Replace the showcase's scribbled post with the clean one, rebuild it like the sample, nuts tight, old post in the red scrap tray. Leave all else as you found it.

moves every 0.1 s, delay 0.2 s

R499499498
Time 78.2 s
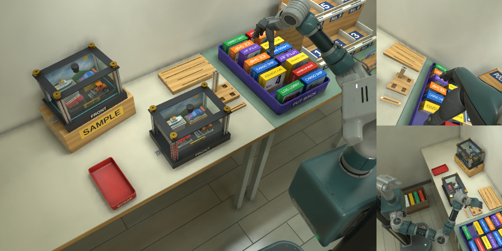C550 R571702517500600499460501591096t515488623i521606624m504606625r487607622l472604602e642702469

hold
Ri501500500r500489501l500498501
R500500499i502500500m501500500r500458494l502476507
Rm502500500r502436467l506446496
Rm502500500r503447447l507438468
Ri501500500r502475452l504461454
Rl501487464
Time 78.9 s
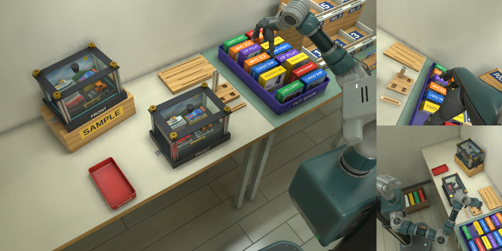C550 R571702517500600499460501591096t515488623i523605624m505606625r488552605l476565606e642702469

Rl501500485
Rl501500497
R499498498r500500499l501500498
R499494498e500495500
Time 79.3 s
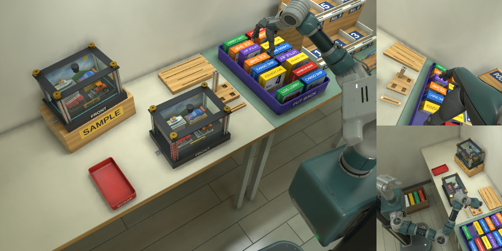C550 R571702517500600499460501591096t515488623i524605624m506606625r490540567l478539563e642702469

R499488498l500500498e500489500
R500483498l500500498e500484500
R500479498e500480500
R499475499e499477500
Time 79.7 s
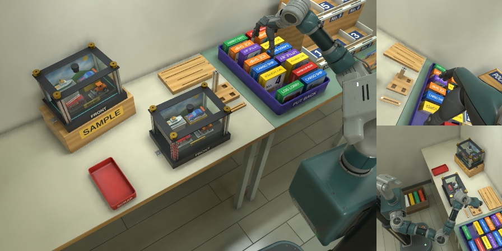C550 R571699517500600499460501591096t515488623i524605624m506606625r490540566l478539561e642698469

R499472499e498475500
R499473498e499475500
R500474498e500476500
R500476498e500477500
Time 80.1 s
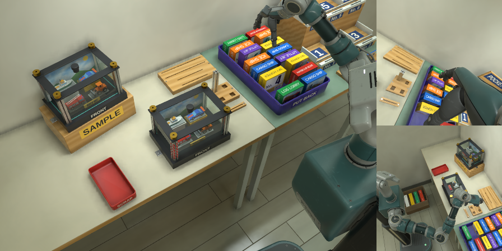C550 R571688517500600499460501591096t515488623i524605624m506606625r490540566l478539560e642688469

R500477499e500478500
R499477499e500478500
R499479498e500479500
R499478498e500479500
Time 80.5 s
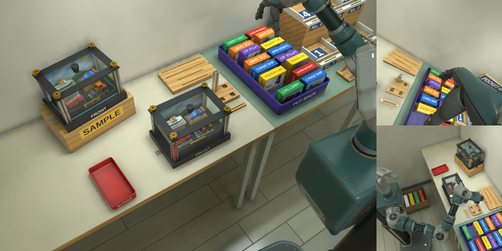C550 R571679517500600499460501591096t515488623i524605624m506606625r490540566l478539560e642678469

R499479498e500480500
R500480498e500481500
R500480498e500481500
R500480499e500481500
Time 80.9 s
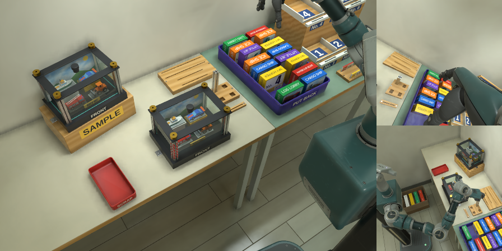C550 R571670517500600499460501591096t515488623i524605624m506606625r490540566l478539560e642669469

R499481499e500481500
R499481498e500481500
R499480498e500481500
R499480498e500482500
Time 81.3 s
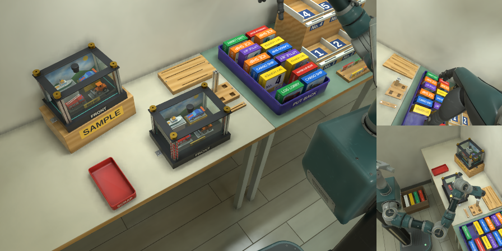C550 R571662517500600499460501591096t515488623i524605624m506606625r490540566l478539560e642661469

R499482498e499483500
R499482498e500482499
R500482498e501481499
R500484498e502482499
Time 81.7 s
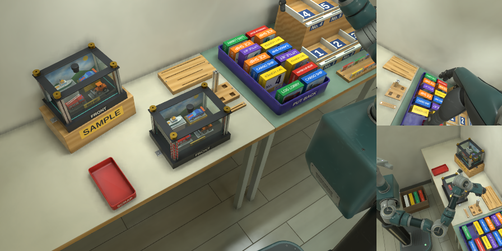C550 R571654517500600499460501591096t515488623i524605624m506606625r490540566l478539560e642653469

R500489498e501487500
R499494498
hold
hold
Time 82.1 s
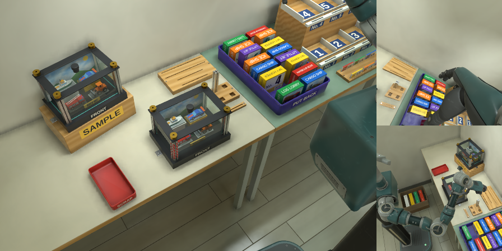C550 R571649517501600499460501591096t515488623i524605624m506606625r490540566l478539560e643648469

hold
hold
B500500503
B500499508
B500497516
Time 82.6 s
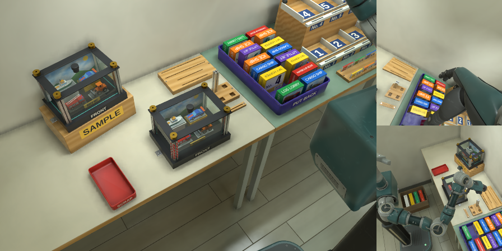C550 R571648517500600499460501591096t515488623i524605624m506606625r490540566l478539560e642648469

B500495524
B500494531
B500493538
B499493544
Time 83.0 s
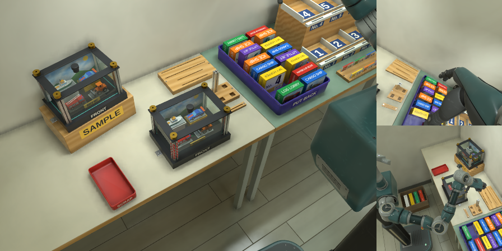C550 R564648515500600499455501589096t515488623i524605624m506606625r490540566l478539560e636648472

B499492551
B500490556
B500489562
B500488567
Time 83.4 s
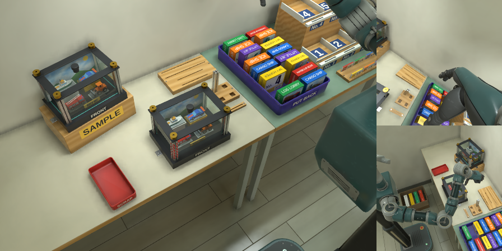C550 R545648509501600499443501582096t515488623i524605624m506606625r490540566l478539560e622648476

B500488571
B500487575
B500486579
B500485582
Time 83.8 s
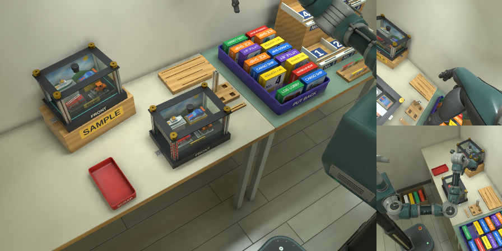C550 R521648497501600500428501570096t515488623i524605624m506606625r490540566l478539560e602648479

B500485585
B500485586
B500485587
B500485587
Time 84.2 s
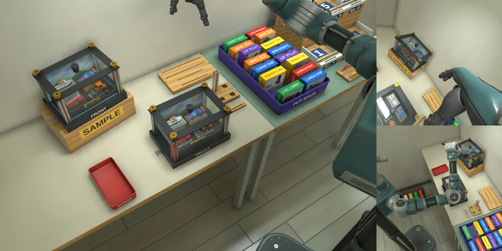C550 R494648475501600500414501550096t515488623i524605624m506606625r490540566l478539560e577648477

B500485588
B500485587
B500485585
B500485583
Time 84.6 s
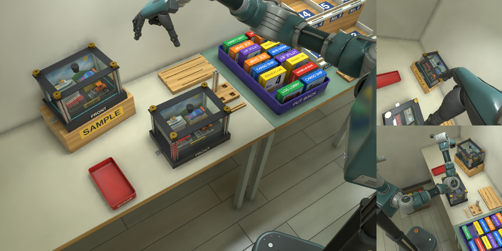C550 R471648441501600500403501524096t515488623i524605624m506606625r490540566l478539560e553648469

B500486580
B500486577
B500487573
B500488570
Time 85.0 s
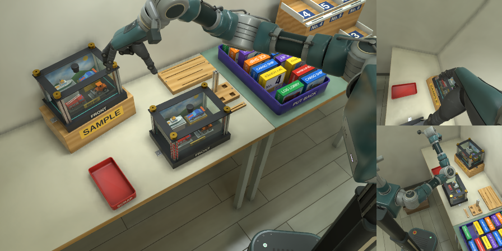C550 R461648414501600500400501503096t515488623i524605624m506606625r490540566l478539560e533648456

B500489565
B500490559
B500491553
B500492547
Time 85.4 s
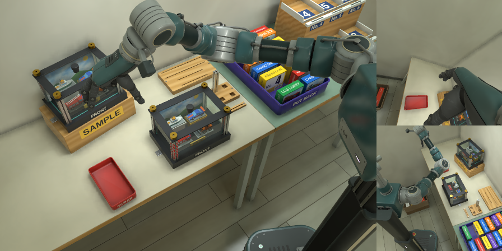C550 R456648386501600500401501483096t515488623i524605624m506606625r490540566l478539560e519648442

B500493540
B500494533
B499495527
B499496520
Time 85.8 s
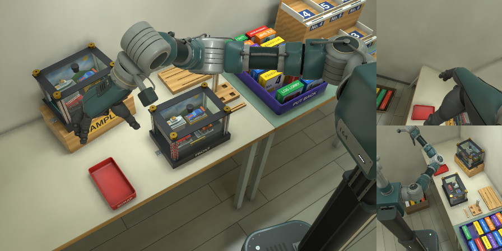C550 R456648367501600500405501470096t515488623i524605624m506606625r490540566l478539560e511648432

B500498512
B500499505
R501500499
hold
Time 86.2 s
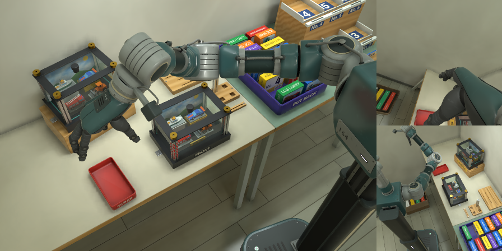C550 R457648360501600500406501465096t515488623i524605624m506606625r490540566l478539560e509648428

hold
hold
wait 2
R503501499500499500500
R505503498499498499500
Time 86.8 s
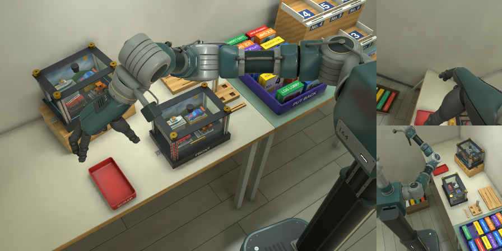C550 R457648360501600500406501465096t515488623i524605624m506606625r490540566l478539560e509648428

R507506496498496498500e501510498
R508509496497494498500e502517496
R510512495497492497500e503520496
R512514496496491497500e505525497
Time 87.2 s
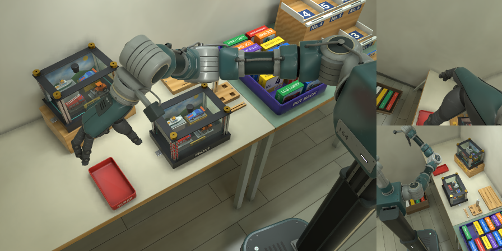C550 R459651359503600498408502460096t515488623i524605624m506606625r490540566l478539560e510652428

R513516497495491497500e507529498
R514519500494490497500e509532499
R514520502493489496500e511534499
R514522505492489496500e514538499
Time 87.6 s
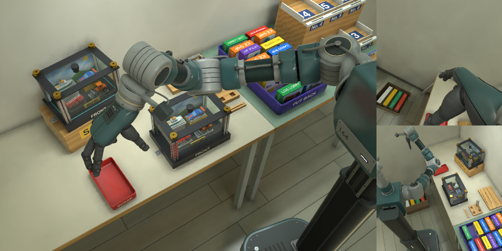C550 R465659358509599490416502446096t515488623i524605624m506606625r490540566l478539560e513664427

R514524509491490497500e518540499
R515526514491491498500e522542501
R514528519490493498500e526543502
R514531525490494499500e530543504
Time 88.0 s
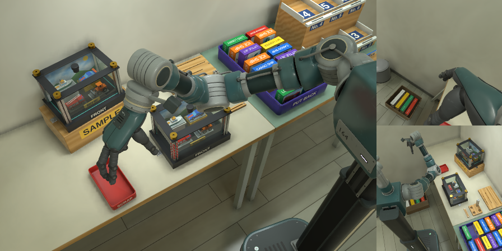C550 R470669362515597479424498435096t515488623i524605624m506606625r490540566l478539560e520680427

R514533531490496499500e534542505
R515535537491498500500e538541506
R516537542493500501500e542539507
R519539547494502502500e546535509
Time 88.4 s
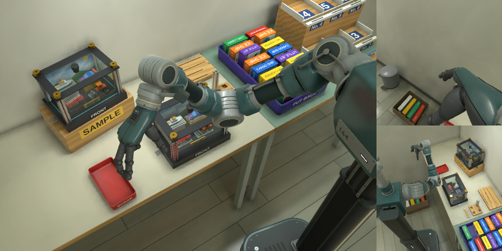C550 R475681374517593467427489432096t515488623i524605624m506606625r490540566l478539560e534699429

R522540552496504502500e549532511
R525541556498505502500e551528511
R529540559500506503500e552524512
R533538561503507503500e554519513
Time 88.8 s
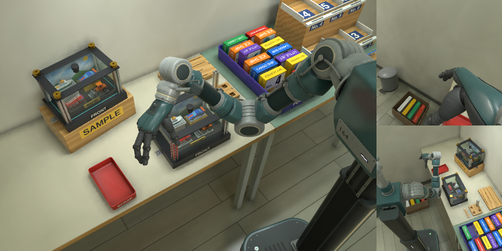C550 R485700398511591459423482438096t515488623i524605624m506606625r490540566l478539560e555713433

R537535561505508503500e554514513
R540531561507508502500e553510513
R543527559509507501500e551506513
R544522557510507501500e548502512
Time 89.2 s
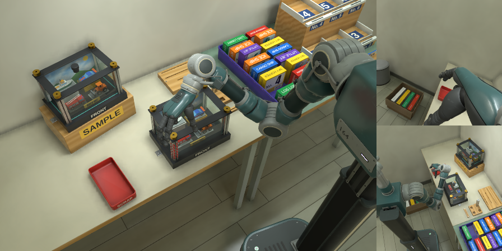C550 R498713422503593464418482446096t515488623i524605624m506606625r490540566l478539560e579719438

R544517553511506501500e546499512
R543513549512506500500e543496511
R541508544512505500500e539494510
R539504538512504499500e534493509
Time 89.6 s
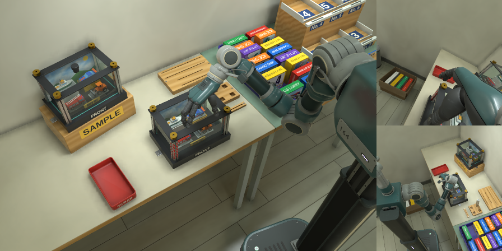C550 R516721446499598478413488451096t515488623i524605624m506606625r490540566l478539560e599719442

R535502533511503499500
R529500527509502499500
R524499522507502499500
R518499516506501499500
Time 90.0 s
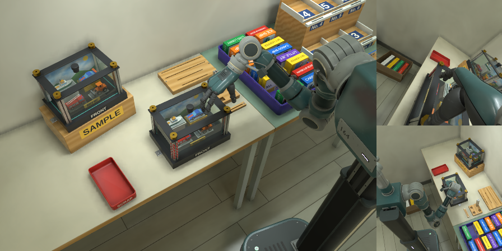C550 R531722461499600493411496455096t515488623i524605624m506606625r490540566l478539560e612717445

R512499510505501499500
R506499504
hold
hold
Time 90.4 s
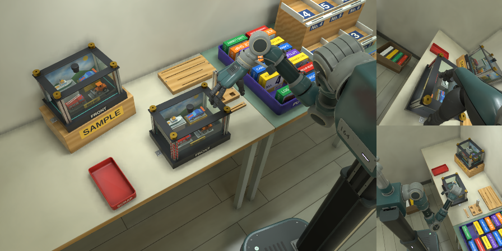C550 R537722467500600500410500456096t515488623i524605624m506606625r490540566l478539560e617715446

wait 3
R500499497
hold
hold
R500500499
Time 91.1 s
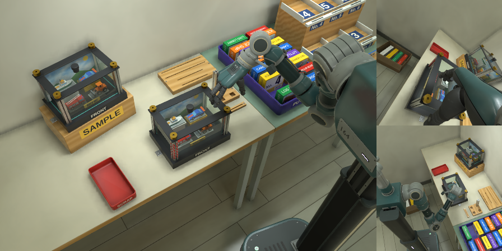C550 R536722466500600500410500456096t515488623i524605624m506606625r490540566l478539560e617715446

hold
R499502502t500504501i500493501m500496500
R495506510t500510501i500487501m500490500e502494513
R492513515t500511501i500486501m500488500e508488521
R492523516500500499500t500512500i500488500m500488500e513486521
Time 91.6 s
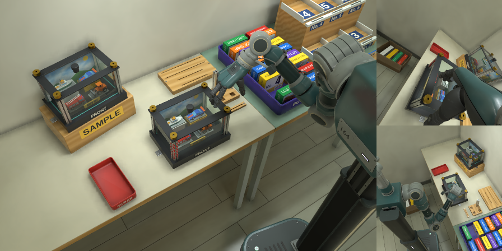C550 R536722467500600500410500456096t515490624i524601625m506604625r490540566l478539560e618714448

R494528511t500512500i500489500m500488500e509492510
R497525504t500513500i500489500m500488500
R499518499t500514500i500489500m500488500
Rt500512500i500488500m500488500
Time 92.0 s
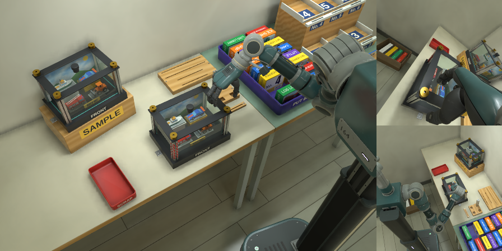C550 R533732473501600500410501456067t515505624i524585626m506589625r490540566l478539560e621711452

R501502499t500510500i500495500m500489500
Rt500502500i500495500m500495500
Rt500502500m500496500
Rt500499500i500499500m501500500
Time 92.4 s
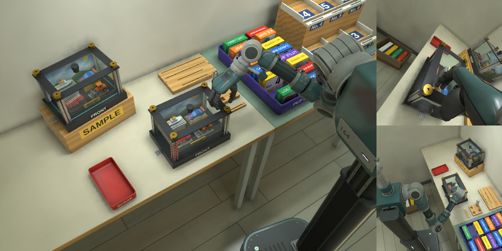C550 R533735473501600500410500456040t515519624i524574626m506574625r490540566l478539560e622711451

Rt500507499i500496499m500496499r500501499l501500499
R505500503t500503500i500500499m500499500
R512501507500500501500t500508499i500496499m500496499
R518501496t500499500i500502500m500501500
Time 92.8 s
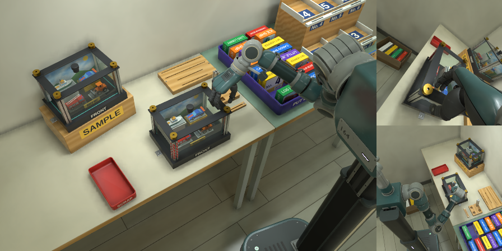C550 R533735473501600500410500456035t515521624i524570625m506572625r490540566l479539560e622711451

R520500479r500500501
R519499468i500502501
R519500460i502496500
R502500468i501489500m501497500
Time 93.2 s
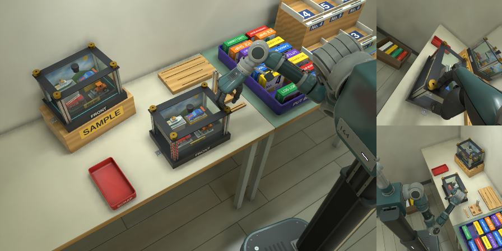C550 R539735471499600500410499457039t515523624i521581626m506572625r490540566l479539560e630710445

R477500482i501497500m501491499e484503514
R464500508m500497500e479494544
R469501533i500501500e481487551
R494500540m500501500
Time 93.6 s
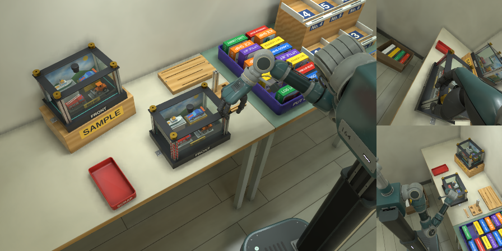C550 R536735460499600500410499456034t515522624i524571626m506571625r490540566l479539560e628710448

R516499534t491508500
R528499508
R524499482t499501500
R518499467
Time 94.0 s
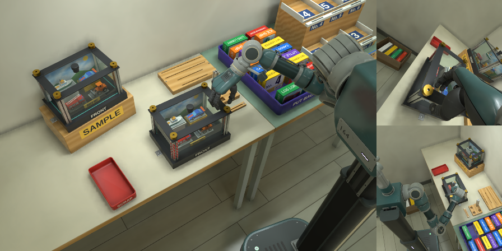C550 R536736475500600500410500456035t515521624i523572626m506572625r490540566l479539560e630705455

R518500460i502494499
R502500468i501488498m501496499e507496499
R477500481i501496499m501491498e488492530
R464501508i501500500e474492544
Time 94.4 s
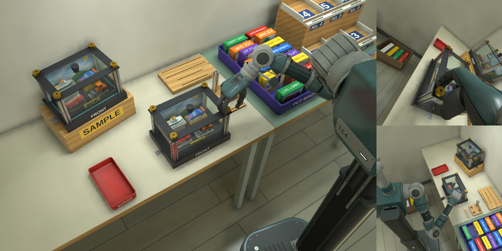C550 R542735463500600500410500456037t514522624i523572626m506576626r490540566l479539560e637704448

R468501533m500499500
R493500539m500501500
R516499533t492509499
R528499508t498504500
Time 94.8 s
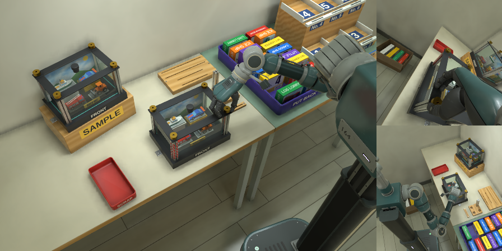C550 R531735469500600500410500456040t518516625i524571625m507571625r490540566l479539560e629701463

R525498483t500501500
R519499468
R518501460i501494499
R502501467i501488499
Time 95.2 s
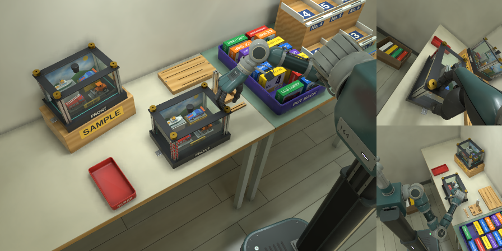C550 R540735471499600500410499457040t514523624i522582626m507572625r490540566l479539560e638699457

R477500481i500496500m501491499
R463500508i501499500m500497500e465507527
R468501532i500501500m500499500e468499531
R493500540e490493520
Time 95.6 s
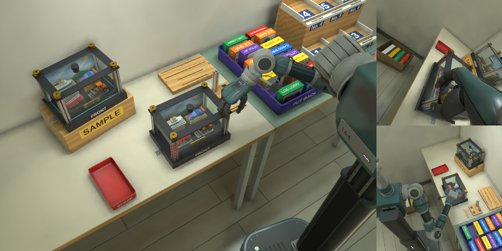C550 R537735460499600500410499456034t515522624i524570625m507572625r490540566l479539560e633702459

R516499534t491508499e511490505
R528499508e523492491
R525499482
R518499467e522494485
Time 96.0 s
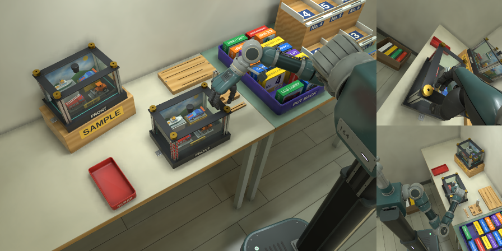C550 R536735475500600500410500456035t515522624i524571625m507571625r490540566l479539560e635698462

R518500460t501500500e521493486
R502500467i501489499e502502495
R478500481i500497500m501491499
R464500507m500498500
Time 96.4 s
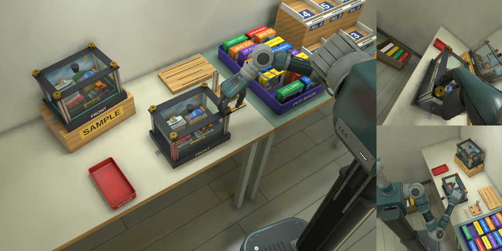C550 R542735463500600500410500456037t515522624i524572625m506576626r490540566l479539560e641697456

R468501532i500501500
R493500539t499500500
R516499534t491508500
R528500508t497504500
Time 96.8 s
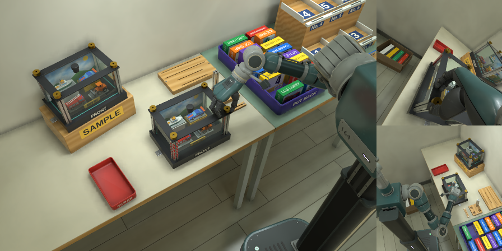C550 R532735468500600500410500456040t520516625i524571625m507571625r490540566l479539560e630699465

R524499482
R518499467e518502478
R518500460t501500500
R502500468i501488499
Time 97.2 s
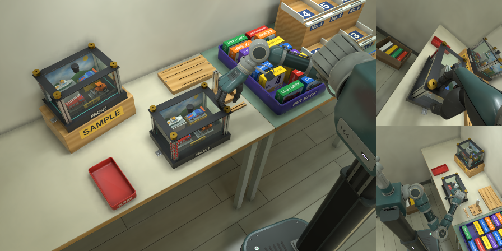C550 R540735469499600500410499457040t514522625i523581626m506575626r490540566l479539560e639697459

R478500481i500496500m501491498
R464500507i500499500m500498499
R468501532i500501500
R493500539t499500500e488496516
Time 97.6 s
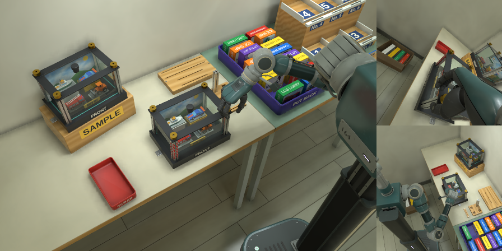C550 R537735460499600500410499456033t515522625i524570625m507571625r490540566l479539559e633700460

R516499534t491508499i500501500e510492502
R528500508t497504499
R525499482
R518499467
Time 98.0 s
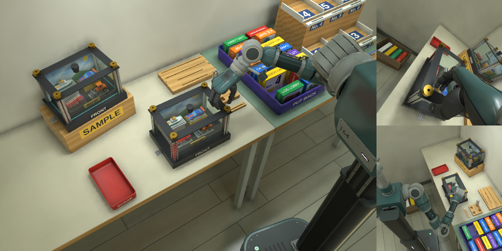C550 R536735475500600500410500456035t515522625i524571625m506571625r490540566l479539559e635698463

R518500460t500499500
R502500468i501488499m501497500
R478500481i500496500m501491499
R463500507i500499500m500498500e462513521
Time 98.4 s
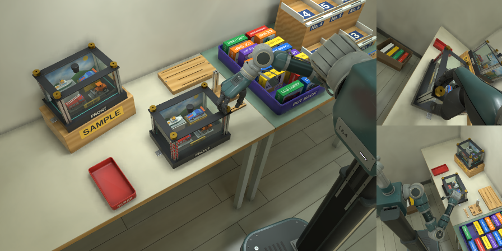C550 R542735463500600500410500456037t515522624i524573625m506576626r490540566l479539559e641698455

R467501532i500501500e466505525
R491500538e487496517
R512499532t491509499i500501500e507492506
R524500506t498504500
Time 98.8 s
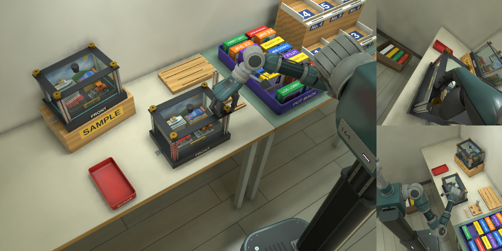C550 R531735468500600500410500456041t519515625i524571625m506571625r490540566l479539559e629700464

R523499481
R518499467
R517500464
R503500472i500494499
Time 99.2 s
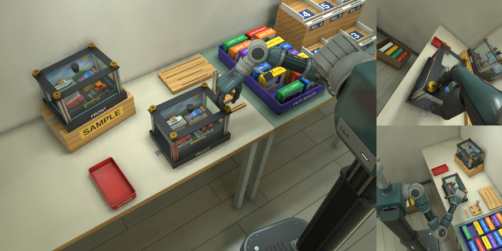C550 R539735469499600500410499456037t514522624i523578626m506571625r490540566l479539559e638699458

R483500486i500499500m500495499
R471500511m500499500
R472501533e469503524
R485500534e481499517
